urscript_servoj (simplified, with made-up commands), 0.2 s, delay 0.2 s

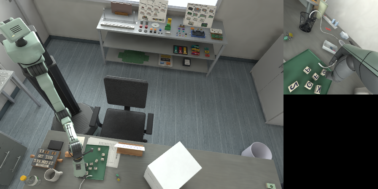R joints 3 33 77 -16 -77 25, 784 -68 74, 0 0 -100, 88 -48 0, 14, tips 19 33 149, 20 80 150, 8 52 90, -13 48 79. Torso joints 578. Base. Camera 1165 103 1500, -43 35 -84, 57 82 5
servoj([0.0441, 0.5787, 1.3402, -0.2757, -1.3354, 0.4375])
rq_move(223)
set_thumb([0.019, 0.033, 0.149])
set_index([0.020, 0.080, 0.150])
set_middle([0.008, 0.052, 0.090])
set_ring([-0.013, 0.048, 0.079])
set_torso([0.578])
set_base([0.000, 0.000, 0.0000])

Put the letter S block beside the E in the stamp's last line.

servoj([0.0447, 0.5617, 1.2988, -0.2797, -1.2789, 0.4541])
set_middle([0.008, 0.052, 0.089])
set_ring([-0.013, 0.049, 0.080])
set_base([0.000, 0.000, -0.0003])
